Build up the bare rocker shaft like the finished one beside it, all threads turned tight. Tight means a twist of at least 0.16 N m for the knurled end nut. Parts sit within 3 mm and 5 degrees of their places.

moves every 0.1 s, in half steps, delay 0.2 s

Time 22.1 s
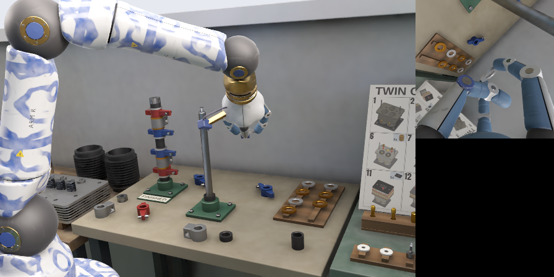C516 R512565479507574567506433574038t500529602i520512646m473513648e431502418

R427438533507498501500
R438462541507498501500
R452486543507498501500
R468504540504500500500
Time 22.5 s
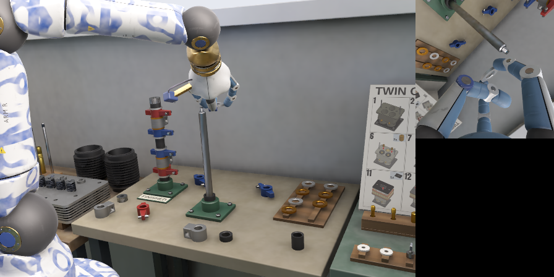C516 R497552486507571570506429571038t500528602i520512646m473513648e415500420

R478512533
R489510519
R499504507
hold
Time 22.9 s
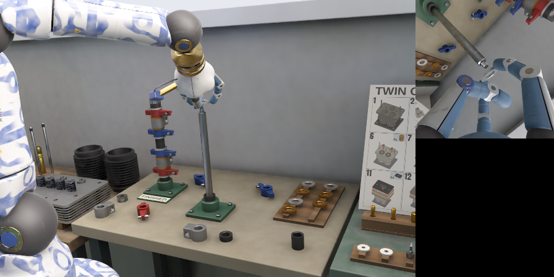C516 R492553493507569572506428569038t500529602i520512646m473513648e412500421

hold
R496510497499500498500
R494520496497500495500
R494522496
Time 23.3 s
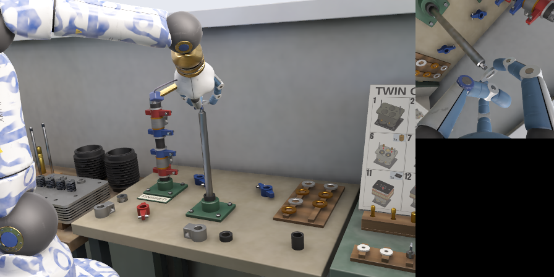C516 R492554493507569572505428569038t500528602i520512646m473513648e412500421

R499518498
R502514499
R500510500
R500506500
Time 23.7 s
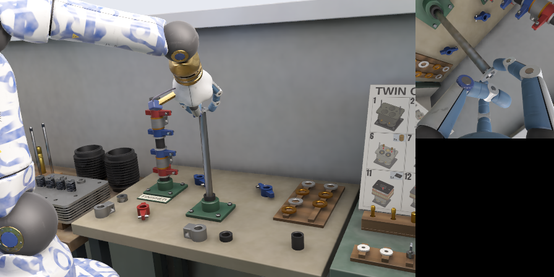C516 R491558492508570571504429570038t500529602i520512646m473513648e411500421

hold
hold
hold
R500504500
R500510500501500497500
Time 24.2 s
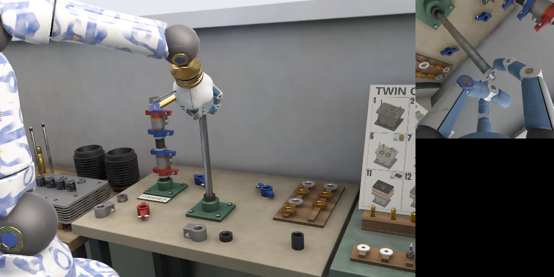C516 R491559492508570571504429570038t500529602i520512646m473513648e411500421

R499520498
R499528498
R500546500
R500562500
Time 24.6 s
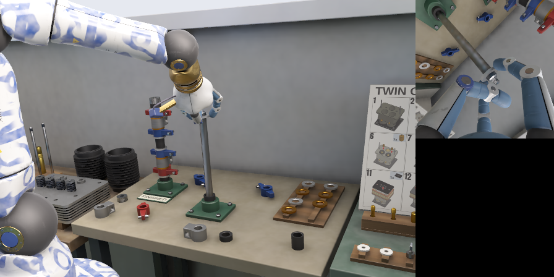C516 R491563492509569571503428570038t500528602i520512646m473513648e412500421

R498580501
R497592499
R499600498
R499602498
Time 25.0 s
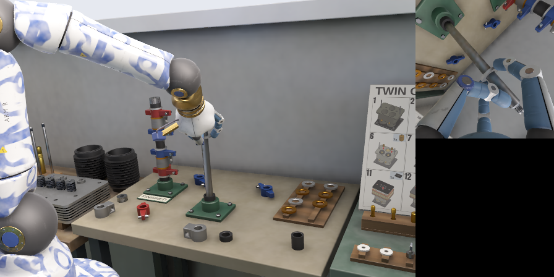C516 R491579492509569572503428569039t500529602i520512646m473513648e418501421

R497602499
R497598499
R499584498e568516494
R499566498
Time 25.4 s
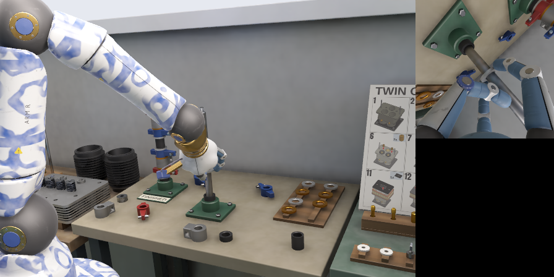C516 R491601492509569572503428569039t500528602i519512646m473513648e432503421

R497542499
R498524501498500501500
R500510500
R500502500
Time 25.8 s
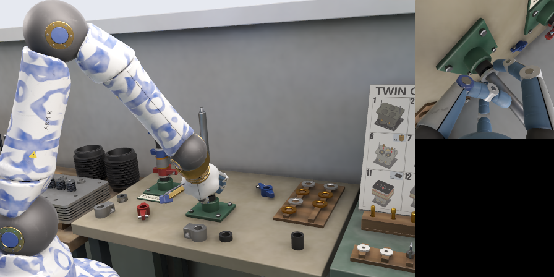C516 R491612492509570571503428570039t500529602i519513646m472514649e442506420

hold
hold
hold
hold
Rt500500501i503502499m497502500
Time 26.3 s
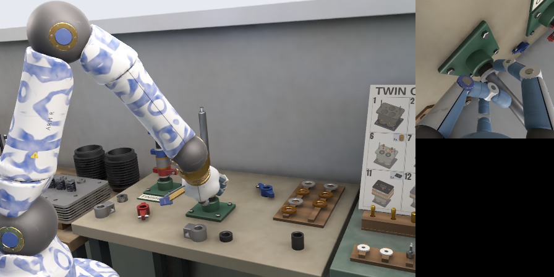C516 R491612492509570571504428570039t500529602i519512646m472514649e442506420

Rm496503500
Rm495503500
Ri504502500m498501500
Ri506502501m500501499
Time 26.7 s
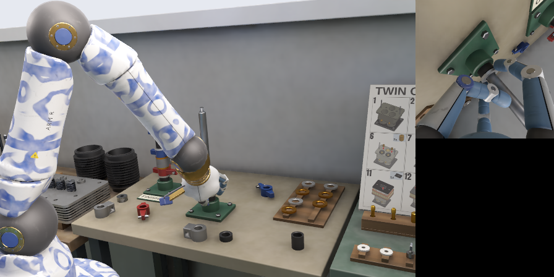C516 R491612492509570571504428570043t500529603i521514645m469515649e442506420

Rt500500499i506502501m501501499
Ri506503501m500502499
Ri505502501m500501499
hold
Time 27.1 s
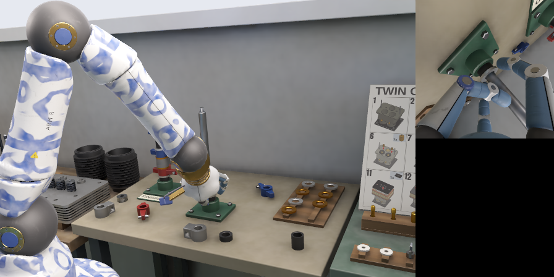C516 R491612492509570571504428570047t500529602i526516646m469517648e442506420

Rt500500501
hold
hold
R497490484494498501500
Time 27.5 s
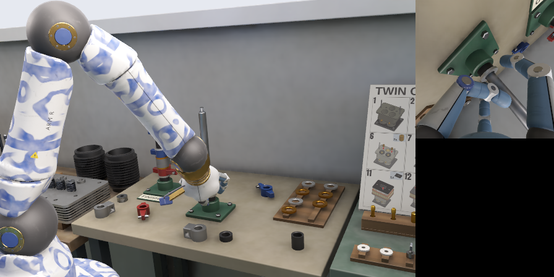C516 R491612492509570571504428570050t500528602i530517647m469517647e442506420

R492482469485496501500
R483480459479494501500
R474484459472492502500
R465490468467492505500
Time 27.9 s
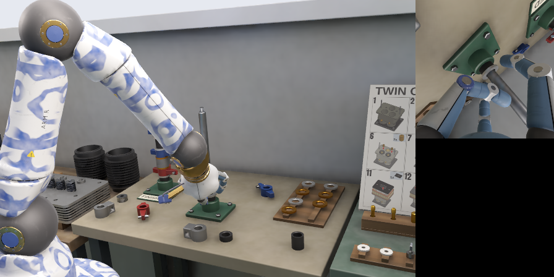C516 R490610488507575566502433575050t500529603i530517647m469517647e435503420

R458496482464492504500
R451502499465490501500
R443504512465488501500
R439504525467488500500
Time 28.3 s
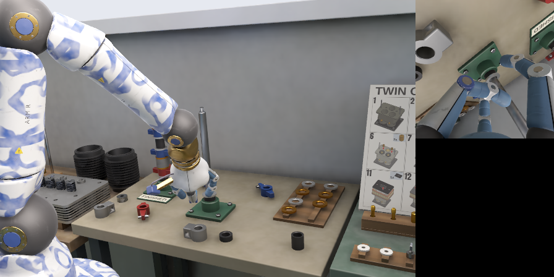C516 R482608482502588548499452588050t500529603i530517647m469517647e425501422

R435504536467488500500
R423500544469488500500
R419500548471488499500
R421502544475490499500
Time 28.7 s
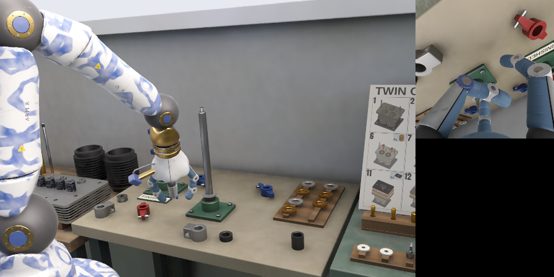C516 R468610487499597525491475596050t500529603i530517647m469517647e422501425

R430506540482492500500
R448508530489494501500
R466508521494496501500
R482506509
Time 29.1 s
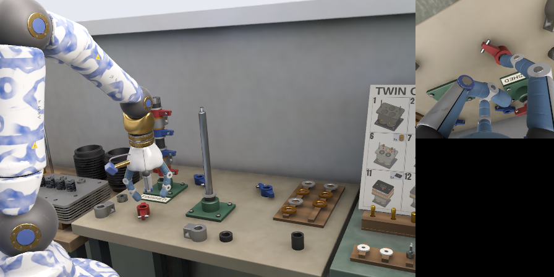C516 R452610496499600509484491598050t500529603i530517647m469517647e425502430

hold
hold
hold
R502522499
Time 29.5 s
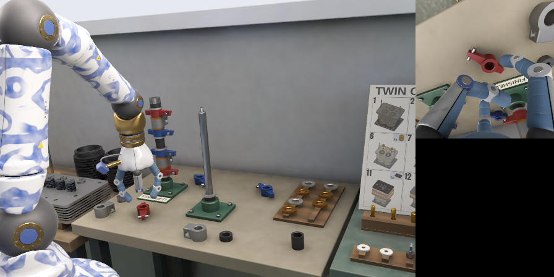C516 R449611497499600507483493598050t500529603i530517647m469517647e426503431

R504540498
R502540499
R500526500
R500514500
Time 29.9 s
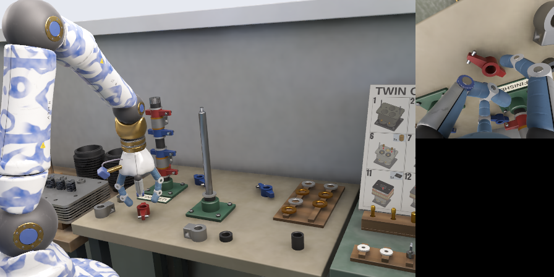C516 R450617497499600507483493598050t500529603i530517647m469517647e430504434

hold
hold
hold
Ri494496501m508496500
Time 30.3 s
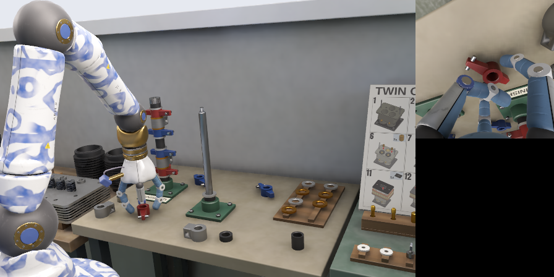C516 R450619497499600507483493598050t500529603i530517647m469517647e431504434

Ri495497502m505498502
Rm505498502
Ri494497500m506497500
Ri493496499m508496499
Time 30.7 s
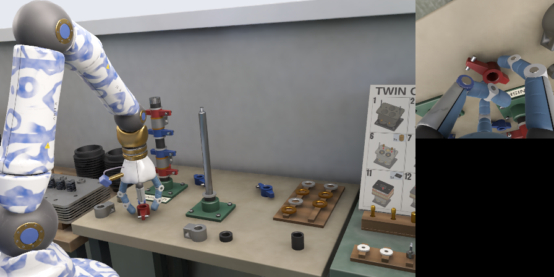C516 R450619497499600507483493598044t500529603i526515648m473515649e431504434

Ri492496499m508495499
Ri492496499m508496499
Ri492496498m509496498
Ri492497498
